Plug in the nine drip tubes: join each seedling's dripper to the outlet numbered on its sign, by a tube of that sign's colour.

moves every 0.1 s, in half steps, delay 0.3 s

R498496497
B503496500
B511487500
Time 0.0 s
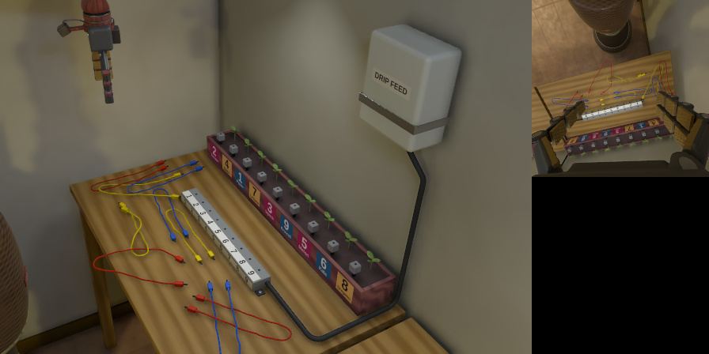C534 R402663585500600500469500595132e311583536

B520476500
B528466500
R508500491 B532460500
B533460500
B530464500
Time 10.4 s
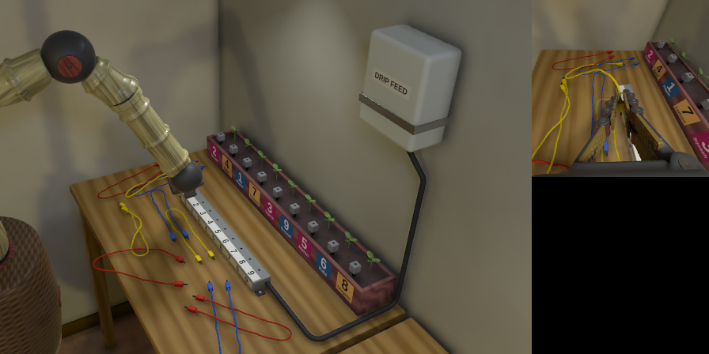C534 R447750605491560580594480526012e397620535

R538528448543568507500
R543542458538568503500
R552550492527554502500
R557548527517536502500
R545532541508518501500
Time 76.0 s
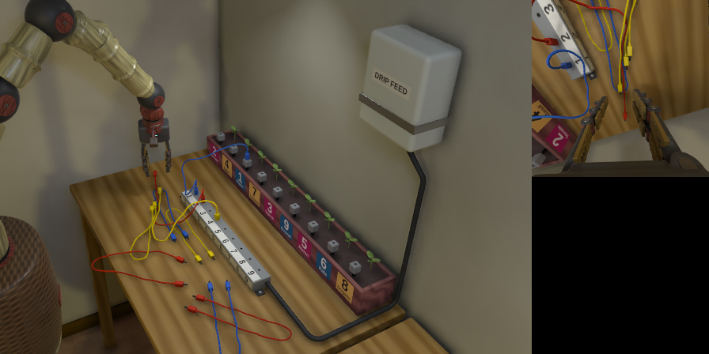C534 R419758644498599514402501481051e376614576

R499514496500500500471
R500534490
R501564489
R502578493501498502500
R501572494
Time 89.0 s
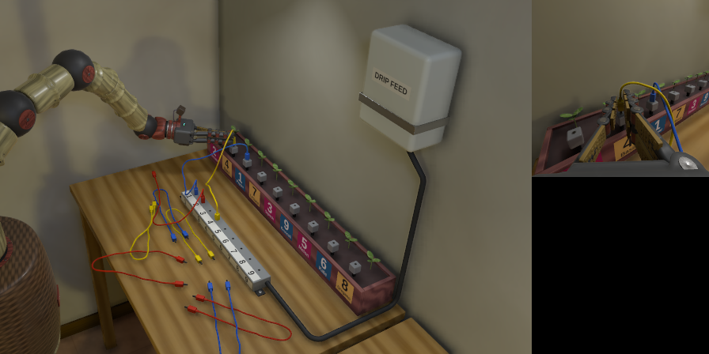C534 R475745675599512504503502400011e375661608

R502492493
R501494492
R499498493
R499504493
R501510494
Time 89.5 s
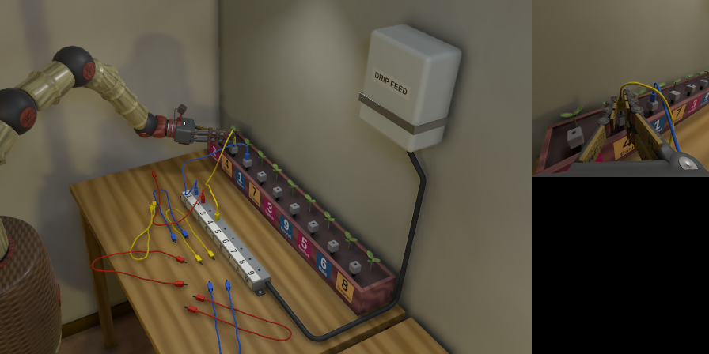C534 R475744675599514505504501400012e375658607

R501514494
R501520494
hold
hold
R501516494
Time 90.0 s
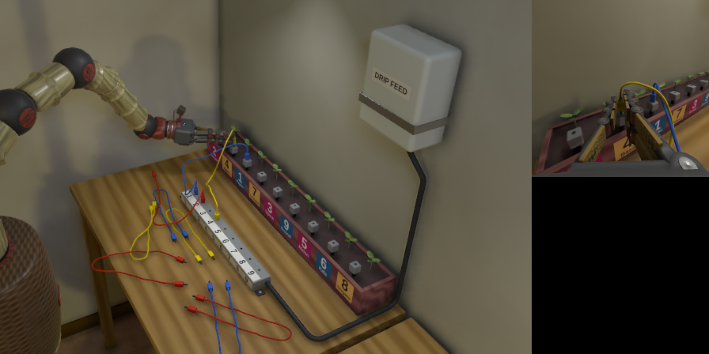C534 R475745675599512505504502400011e375659608

R499512496
R499514496
R499518496
R499520496
R499522496
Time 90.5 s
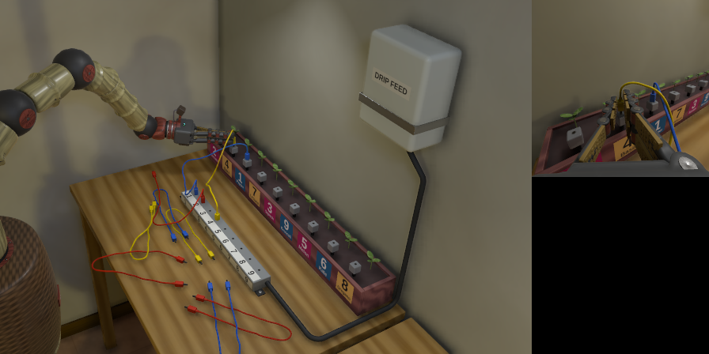C534 R475745675599512504504502400011e375660608

hold
hold
hold
hold
R498510497
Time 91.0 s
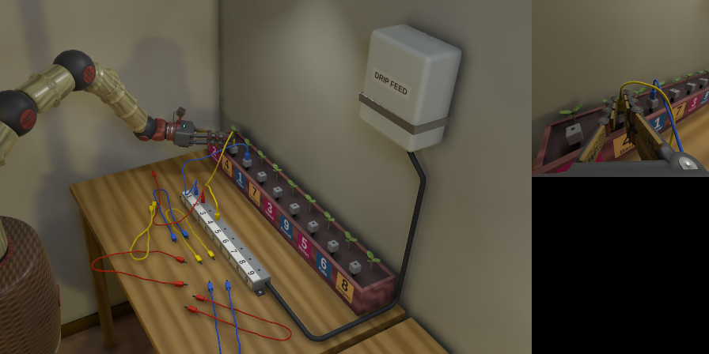C534 R474746675599513504504501400011e375661608

R498516497
R498524497
R498530497
R499532496
R500534497
hold
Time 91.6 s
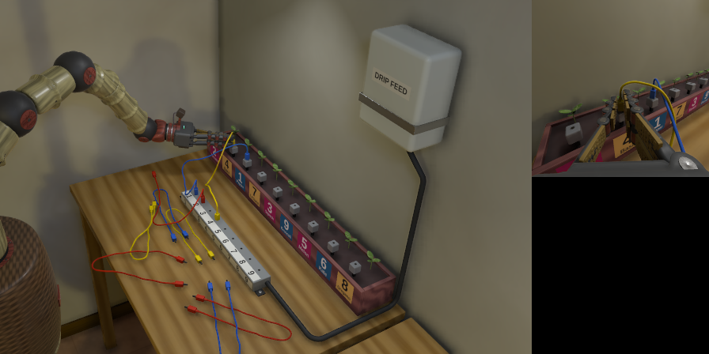C534 R474747675599512504504502400011e375662609

hold
R499520496
R499506496
R499498496
R499494496
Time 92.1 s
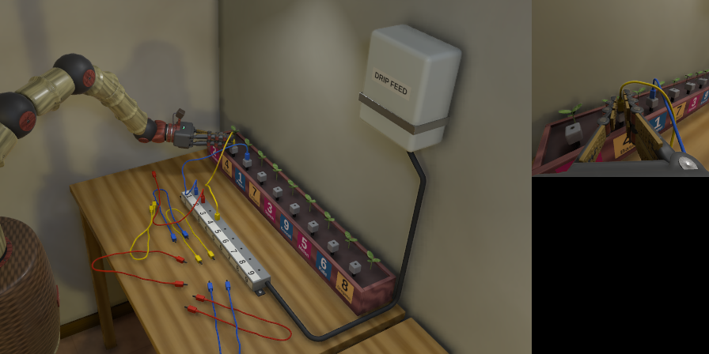C534 R474747675599511503503502400011e375664609

R498492497
hold
hold
R498494497
R498496497502500499512
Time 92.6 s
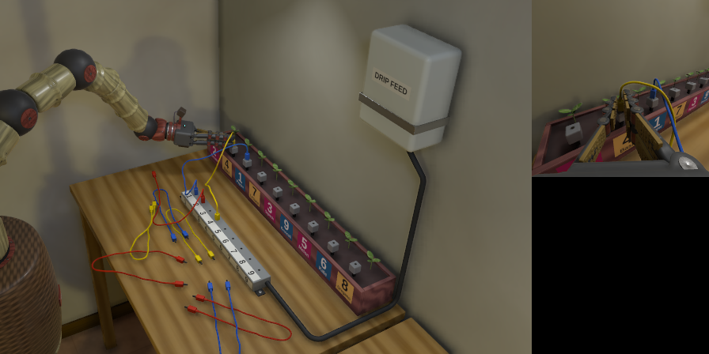C534 R475747675599514504504501400011e375660608

hold
hold
hold
hold
hold
R498496497
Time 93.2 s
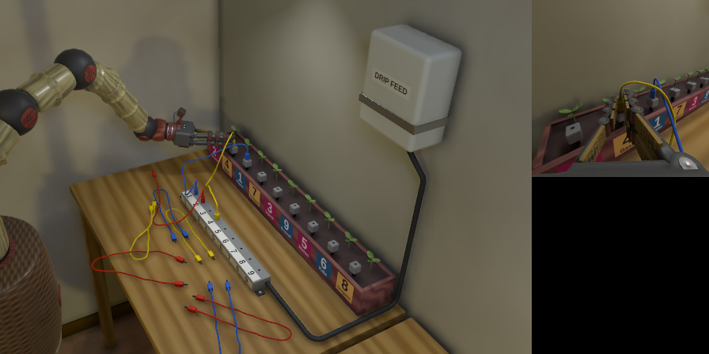C534 R475747675599514504504501400012e375660608

R492496496
R479494496
R449486494
R424474494501502502500
R415444493509510511500
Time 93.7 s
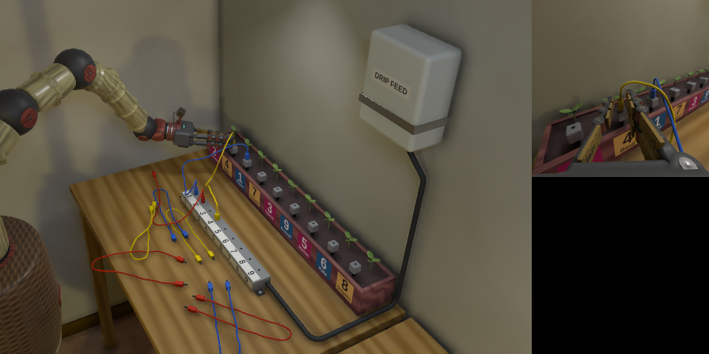C534 R474747675599514504504502400024e374660608

R421418493516518523527
R432406495525528539500
R435420492533536548500
R431442496536540553500
R424470494536540556500
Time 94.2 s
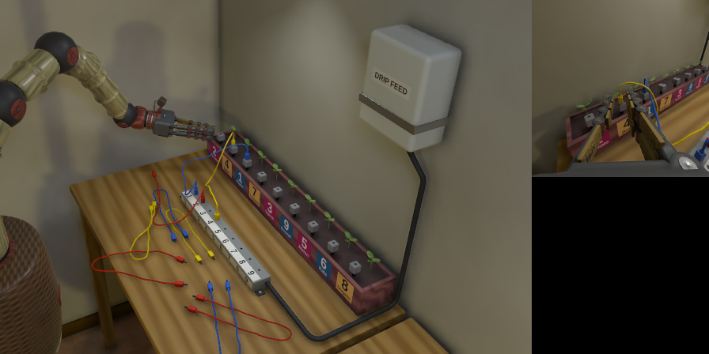C534 R456737674598521500498508400024e363645606

R419490495536540556500
R420506492538540554500
R426524490538540554500
R433538489536540556500
R443550489536540556500
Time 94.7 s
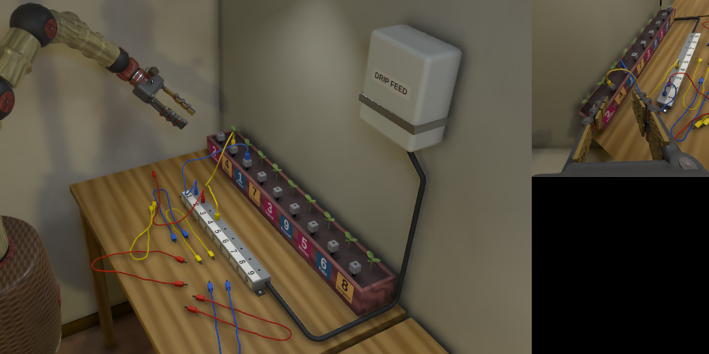C534 R437726673574566484457528414051e357626598

R450558491538540554500
R456568489538540554500
R461576490536538553500
R467584490530532545500
R472586494522522531500
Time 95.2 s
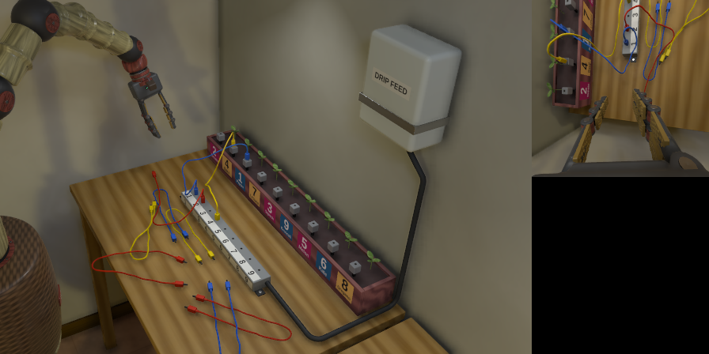C534 R420737671529595494418521447051e363621591

R479570496514512517500
R485544497
R493518495
hold
hold
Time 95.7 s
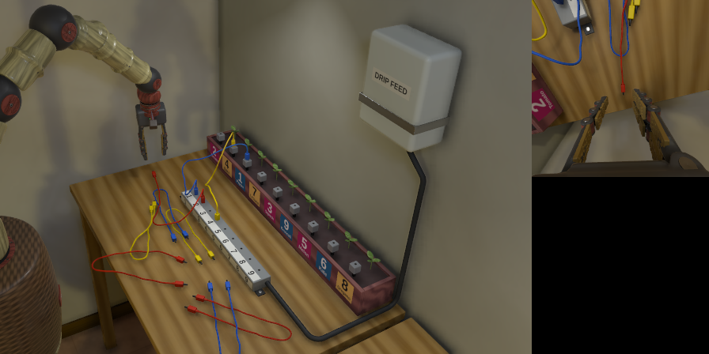C534 R412759670497599513404501471051e372625589

hold
R499512496500500500475
R500532490498498501500
R499556488498496501500
R500566490500494500500
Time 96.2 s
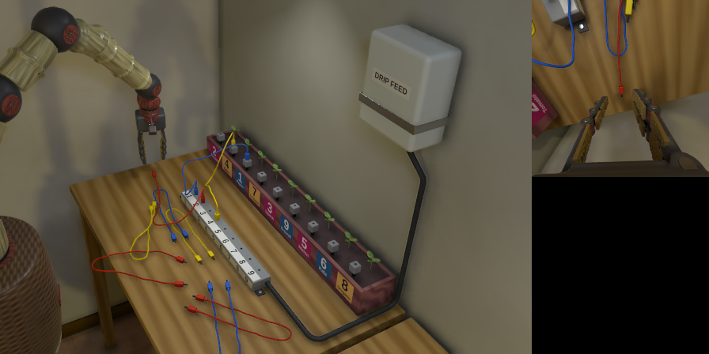C534 R411762670496599514404501472051e373626589

R498558494
R498536497
R498518497
R498508497
R499502498
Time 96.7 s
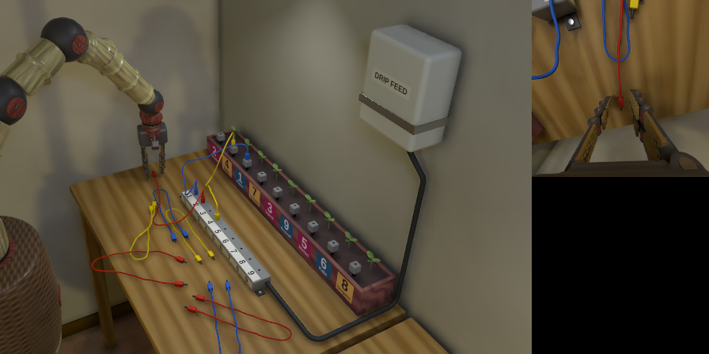C534 R411776668495599513405500469030e376635594

hold
hold
R499500498500500500474
hold
hold
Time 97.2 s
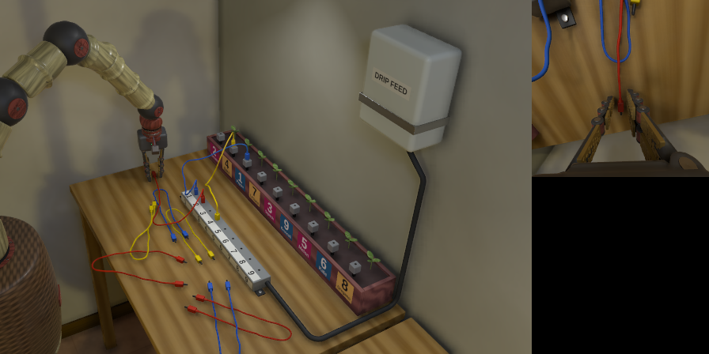C534 R411779668495599513405500469026e377637595

hold
hold
hold
hold
hold
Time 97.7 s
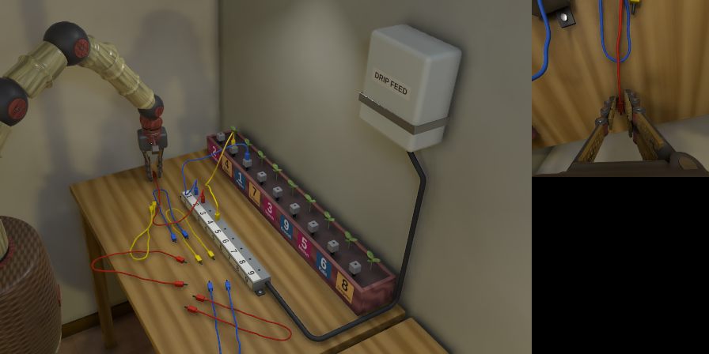C534 R411780668495599513405499469013e377637595

hold
hold
R498492497
R498480497
R500452497
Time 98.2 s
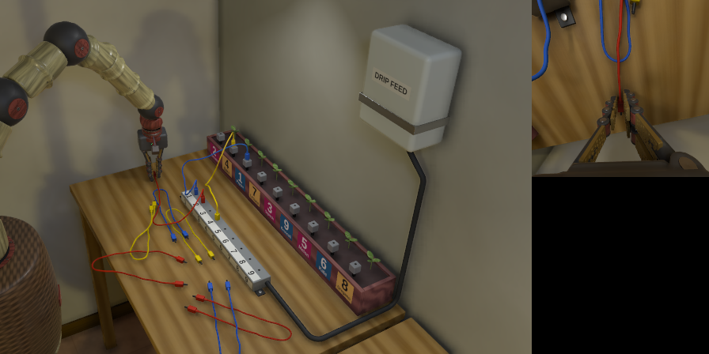C534 R411780668495599513405500469012e377637595

R503422500496496495500
R508394507489488483500
R510382510478478469500
R518380516470468455500
R526388520464462447500
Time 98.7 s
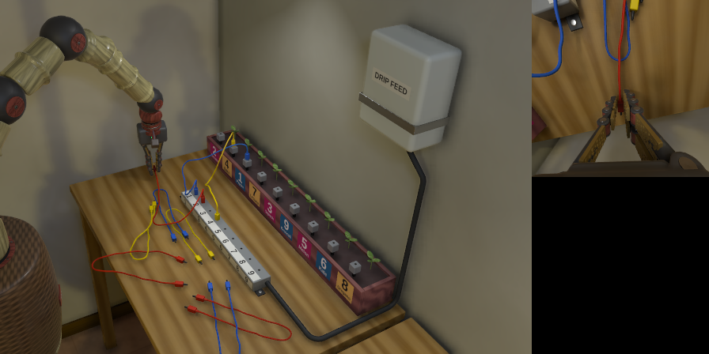C534 R412771669497599513405501468011e375631592

R537398527463460443500
R546408530461460441500
R559418533461460441500
R568430535463460440500
R577444539464460442500
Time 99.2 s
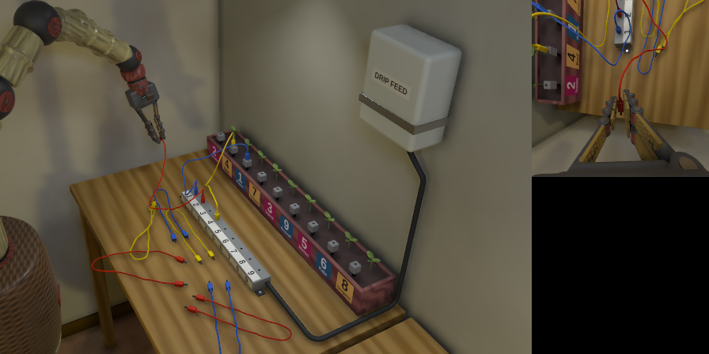C534 R417742673534593491424522439011e361624595

R583456541464458442500
R589470542463458440500
R592484542463458440500
R596506544465460446500
R596528541470464452500
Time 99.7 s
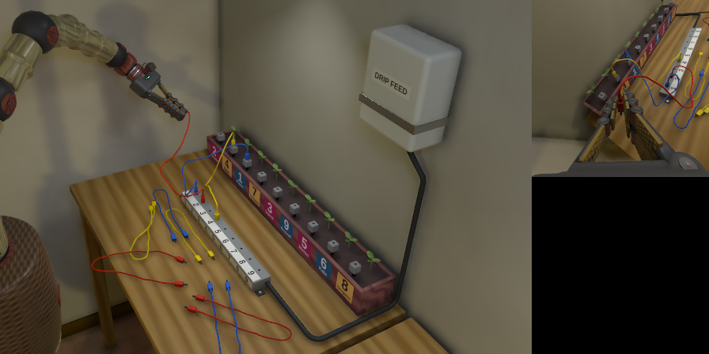C534 R437726683579559485465524409011e356635604

R575556530481476466500
R544578517490486480500
R517568505495492491500
R502546499
R498522497
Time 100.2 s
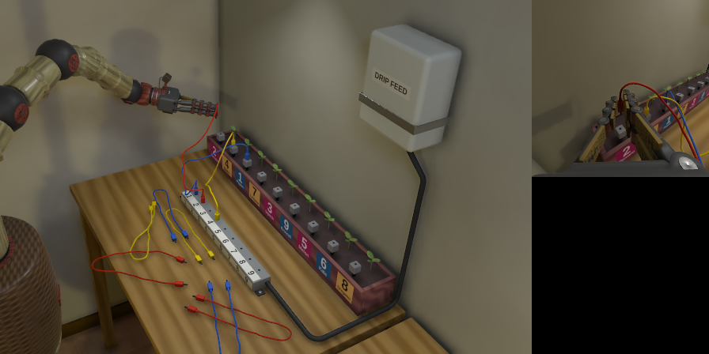C534 R461730694598517501500503400011e364658612

R499510496
R499502496
hold
R498498497
hold
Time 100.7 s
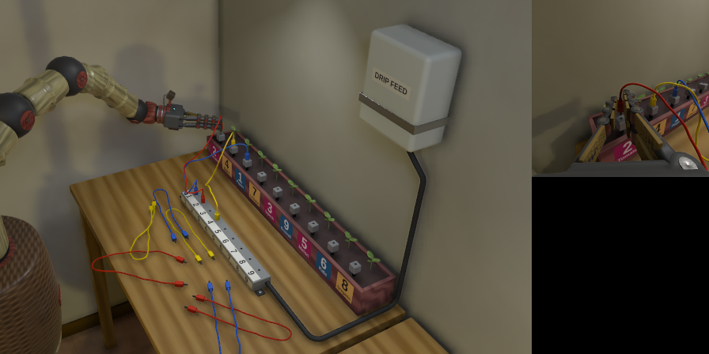C534 R464742696599513504504501400011e366668614

hold
R498498497499500498500
R496502498
R496504498499498498500
R498504497
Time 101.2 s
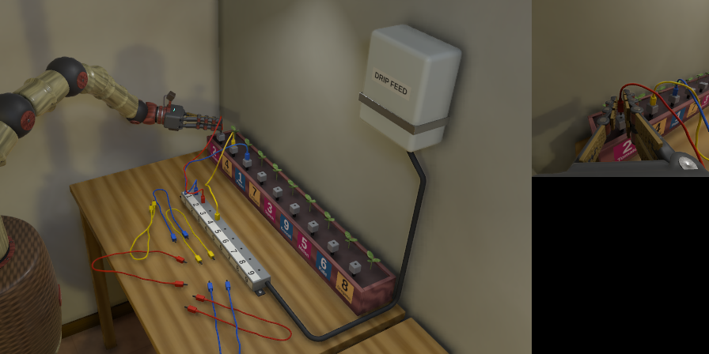C534 R464743696599514504504501400011e366668614

R499506496
R499510496
R499510496
R500514497
R500510497
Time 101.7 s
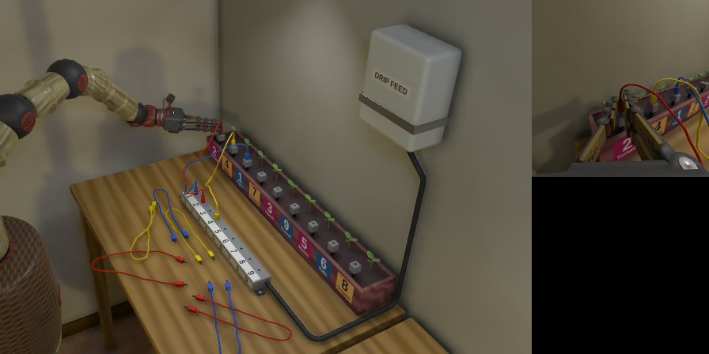C534 R463745696599512505505500400011e366670615

hold
hold
R500512497
R499516498
R499522498
R499530498
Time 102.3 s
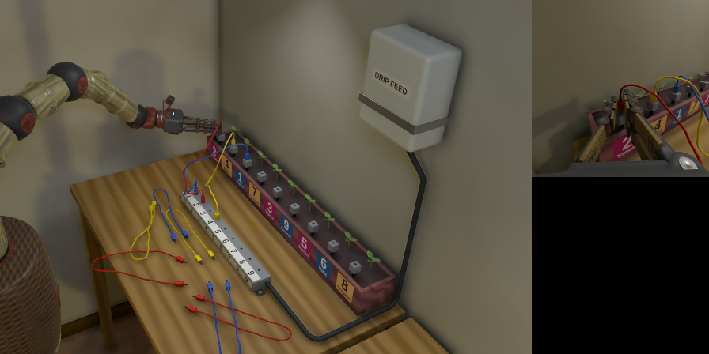C534 R463746696599512504504500400011e366672615

R500530497
R500532497
R500534497
hold
hold
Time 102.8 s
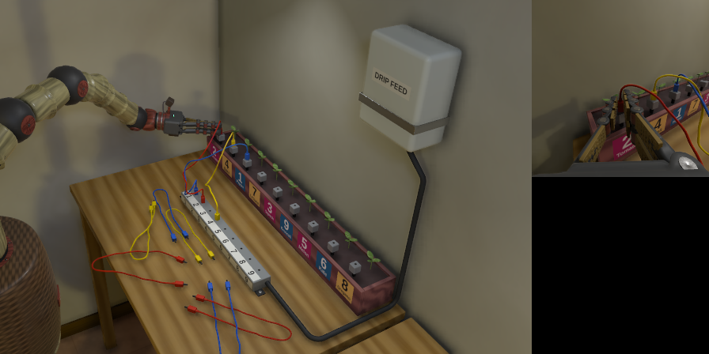C534 R463747696599511504504500400011e366676616

R500536497
R500538497
hold
R500540497
hold
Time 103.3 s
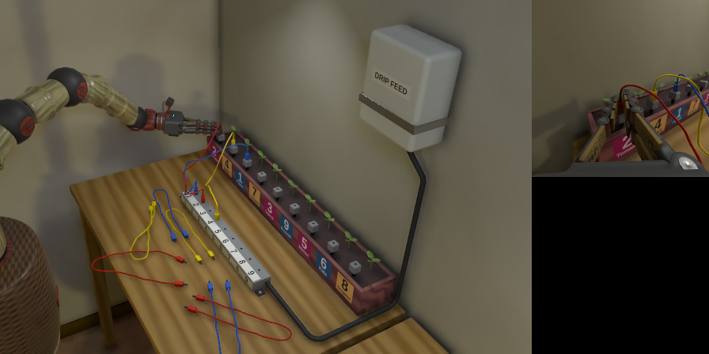C534 R463747696599510504504500400011e366677616

hold
hold
R500522497
R500506497
R500498497
R498494497
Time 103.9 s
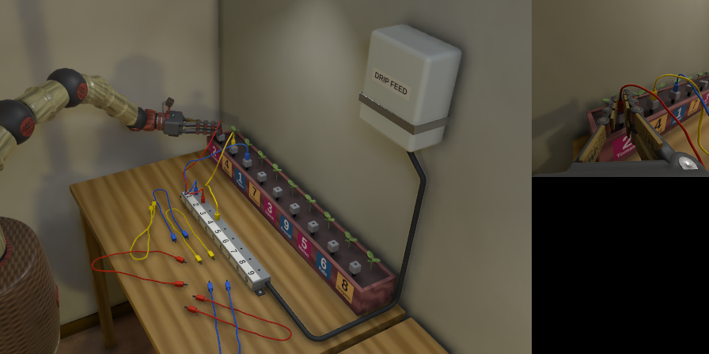C534 R463747696599510504504500400011e366677616

R498492497
hold
hold
R498494497
R498496497502500499512
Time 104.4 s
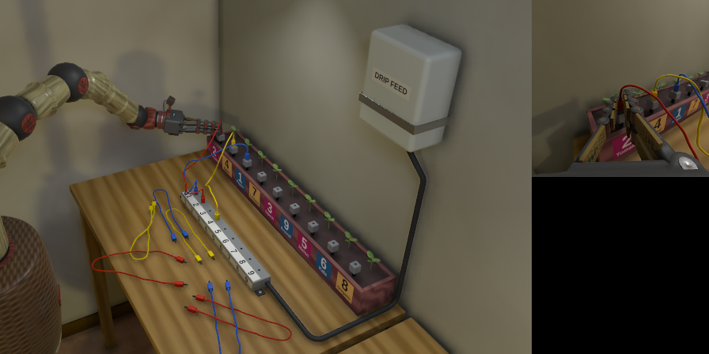C534 R463747696599513504504499400011e366673615

hold
hold
hold
hold
hold
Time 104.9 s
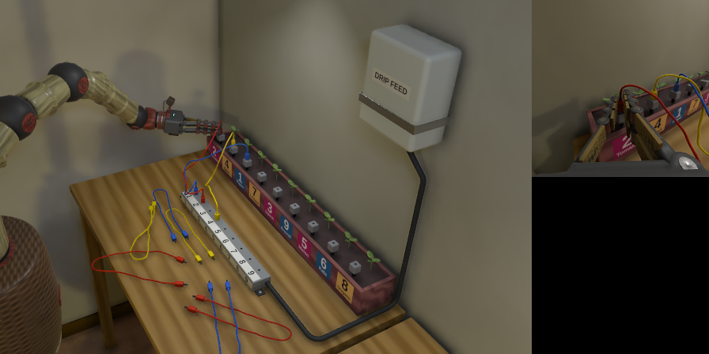C534 R463747696599512504504500400011e366673615

hold
hold
R498496497
R490494497
R479492496
R451486493
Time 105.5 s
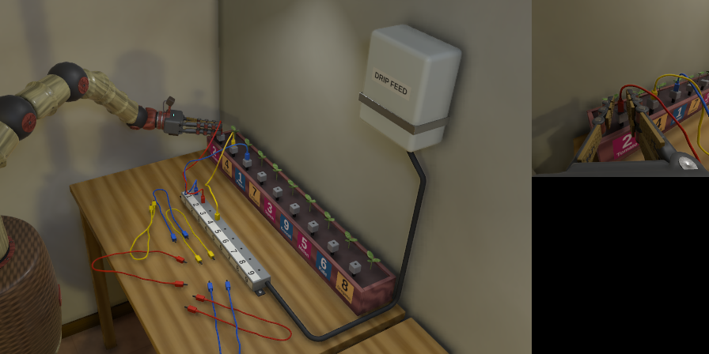C534 R463747696599512504504500400024e366672615

R427476491503502500500
R417444489511506507500
R425418482521512511527
R454412457538524519500
R480432432550534524500
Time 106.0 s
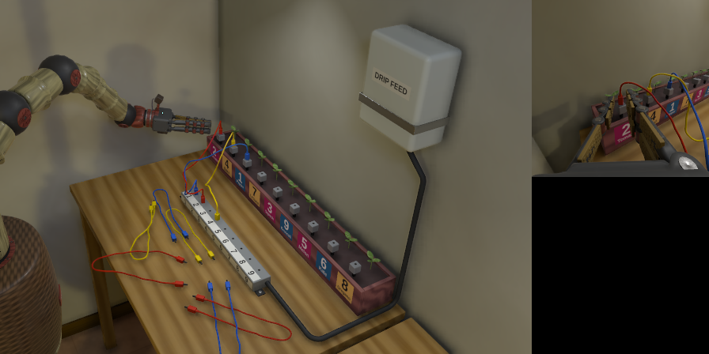C534 R451744695599513504504501400024e361668616

R496450424557538527500
R502468425558542525500
R503478429557546521500
R501484430558550518500
R501488430556552517500
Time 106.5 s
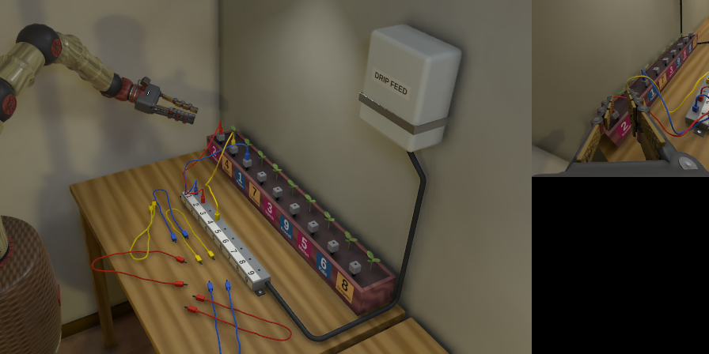C534 R443727681594533490477539411031e355644608

R506488429555554515500
R506492429554554511500
R505494432553556509500
R505498432550558509500
R505498432549560507500
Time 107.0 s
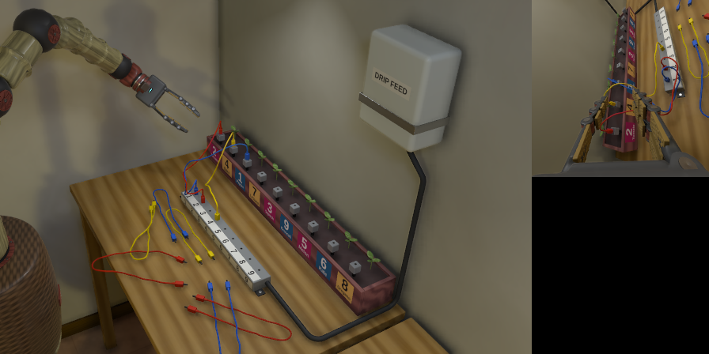C534 R443725664579556474438568461051e358631599

R504502433545560505500
R504502433544562504500
R505504435542562502500
R503506436540564502500
R503510436538564500500
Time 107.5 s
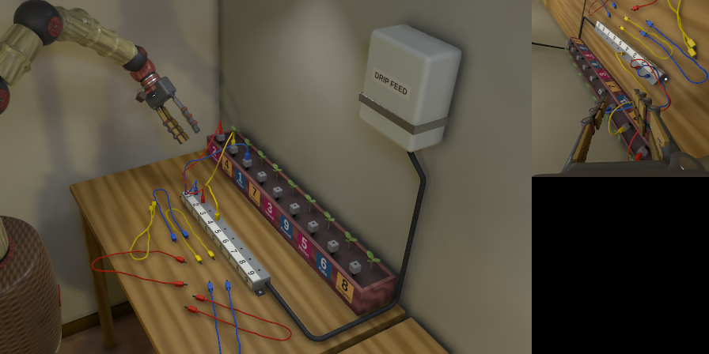C534 R445726646559574467432567530051e364622588

R502512438537566499500
R502514438534566498500
R503516439533566500500
R503520439531568501500
R503520442530570499500
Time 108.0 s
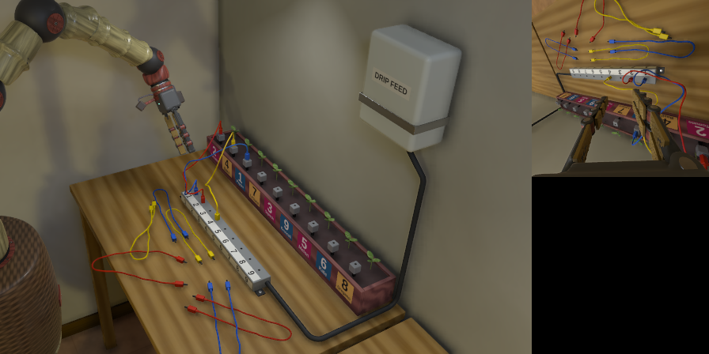C534 R446730630538586468468545583051e370615578

R501524443529570498500
R501526446526570497500
R498530446524570499500
R500538444524570499500
R500548442523570497500
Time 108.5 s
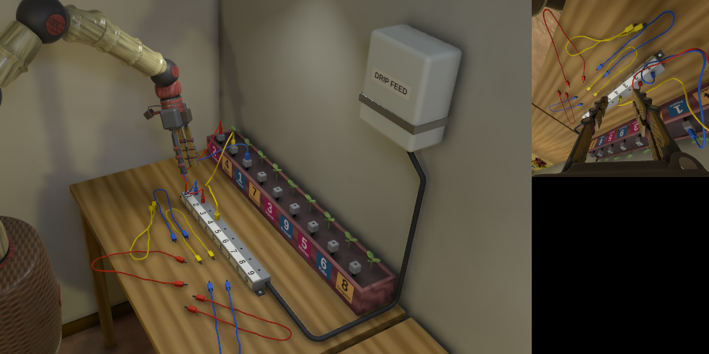C534 R447736614521595475529519594051e375612567

R497560438519566498500
R496574440514554499500
R495578448512538499500
R494562464507520499500
R496538478
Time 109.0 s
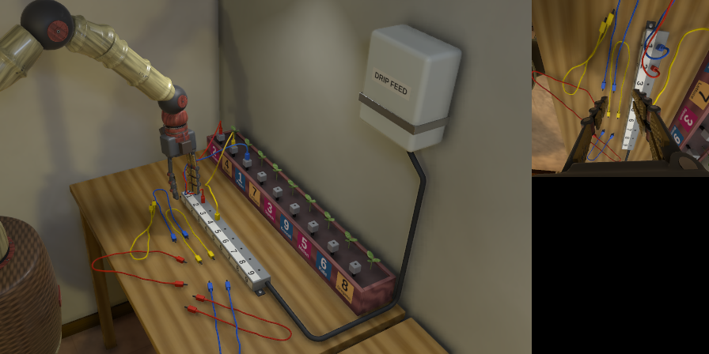C534 R447751599509598485580501560051e380612559

R497514490
R496502495
hold
hold
R497508500500500500468
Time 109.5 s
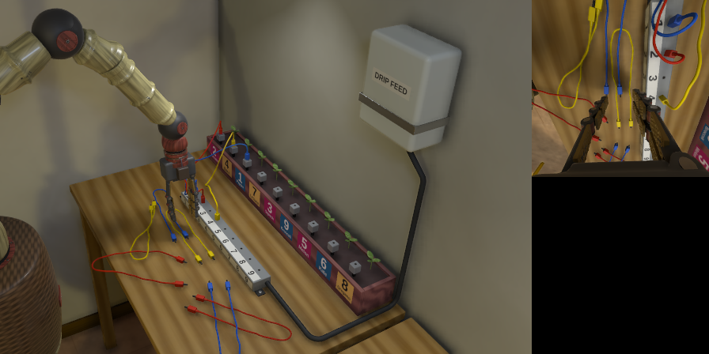C534 R446763593508599488587499549051e386617557

R495520504
R492538506500498500500
R492550506500496500500
R494554502
R499546498
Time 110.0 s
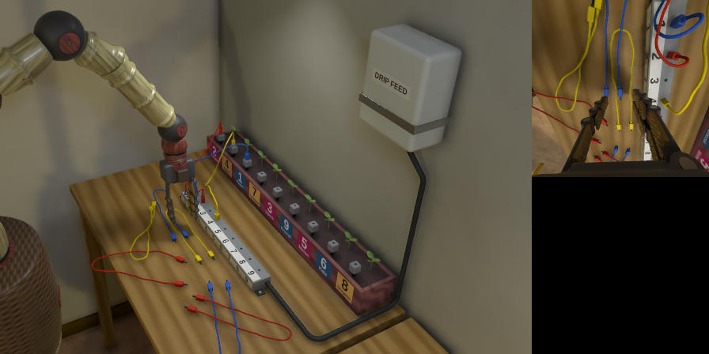C534 R445767594508599488587499549050e386618559

R499530496
R499514496
R498502497
hold
hold
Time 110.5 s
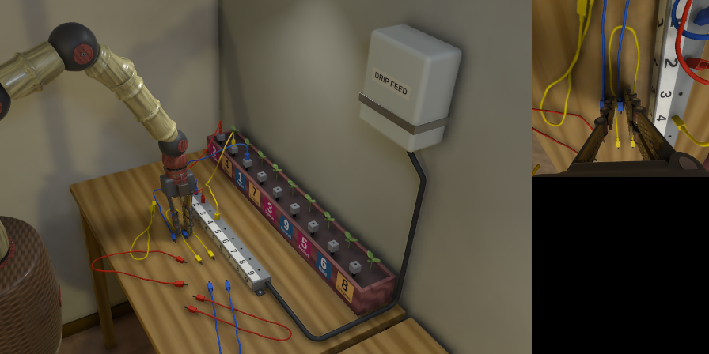C534 R445779594507599488586500550019e391626563

R499498498500500500482
hold
hold
hold
hold
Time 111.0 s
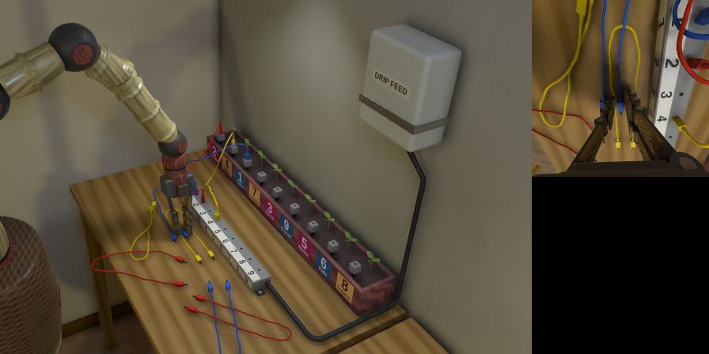C534 R445779594508599488586499550019e391627563

hold
R500498497
hold
hold
hold
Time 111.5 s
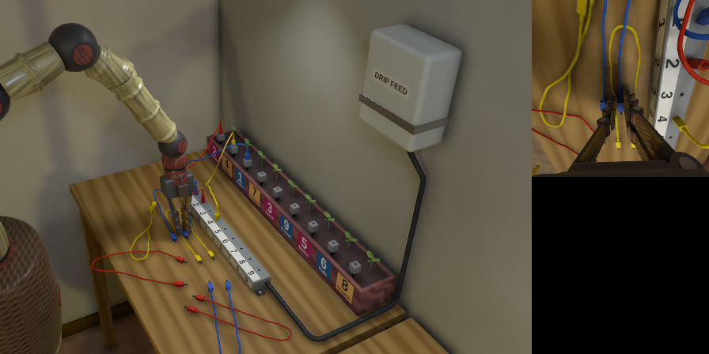C534 R445779594508599488586499550012e391627563

R499492498
R500480497
R502448493504502502500
R507420487511508507500
R517404474528522519500
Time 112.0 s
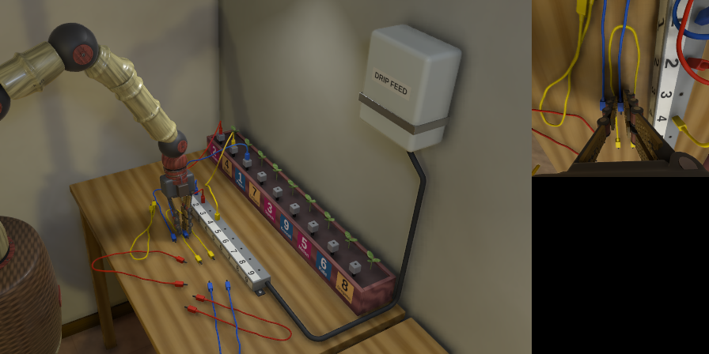C534 R445779594508599488586499550012e391626563

R526408462545536528500
R538422455559542530500
R539440449565542528500
R540456448569540520500
R539466446570540511500
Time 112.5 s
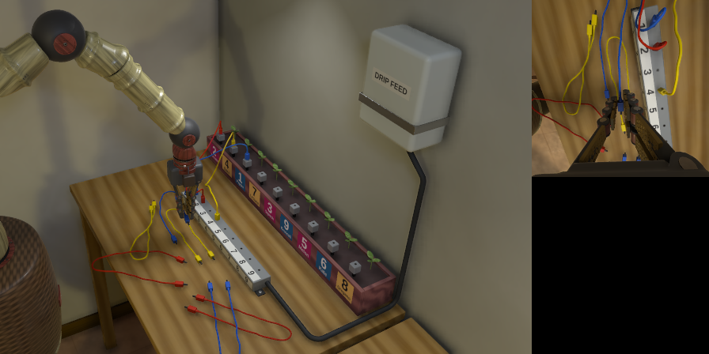C534 R449758588494599513594502533012e390615548

R541478445569544504500
R542488444570546498500
R543502448568548492500
R544514453563552486500
R546530464558556480500
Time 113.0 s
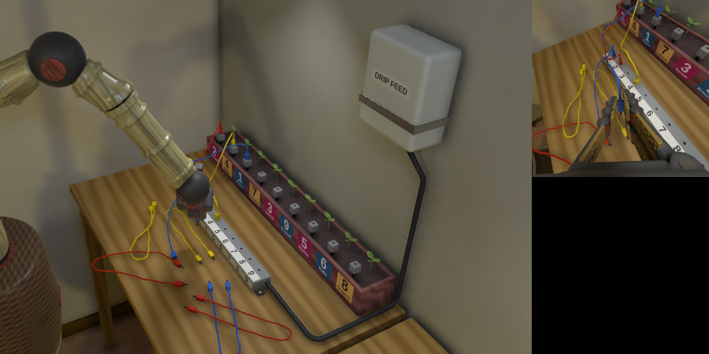C534 R460749574499571570600504498012e396616522

R546544481553558476500
R551556513540552479500
R554554539524540486500
R541536546511524491500
R524516537
